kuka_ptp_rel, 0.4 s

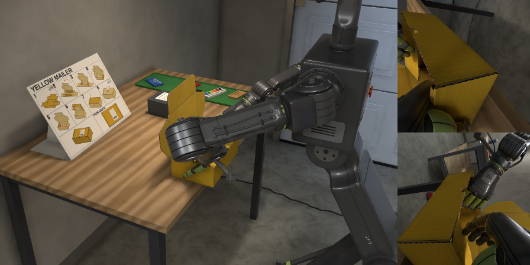R joints 35 61 -70 123 -140 23 147, 404 -119 877, 63 11 -77, -3 99 12, 75, tips 15 3 125, 21 94 125, 4 91 125, -13 91 122, -27 93 108. L joints 78 41 -123 117 4 -41 20, 434 109 825, 66 20 -73, -6 98 21, 4, tips 13 -47 123, 20 -67 124, 4 -66 123, -12 -64 121, -28 -68 109. Torso joints 464. Base. Camera -104 1194 1655, 36 -80 -48, -91 -42 1

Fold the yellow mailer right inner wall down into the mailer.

R: PTP_REL {A1 -1.00, A2 -0.43, A3 0.85, A4 -0.07, A5 -1.55, A6 0.62, A7 1.11}
R: GRIP(73.4)
R: SET_index({index_x -0.5, index_y -2.4, index_z 0.4})
L: GRIP(0.0)
